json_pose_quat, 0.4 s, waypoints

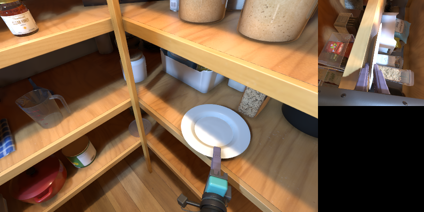R 532 -569 21, 96 -25 -16, 15 -4 99, 14. Camera 227 -410 565, 70 8 -71, 6 -100 -6
{"arm": {"position": [0.532, -0.569, 0.021], "rotation": [0.514, 0.602, 0.465, 0.396], "gripper": 0.014}}

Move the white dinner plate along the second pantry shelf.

{"arm": {"position": [0.535, -0.570, 0.021], "gripper": 0.000}}
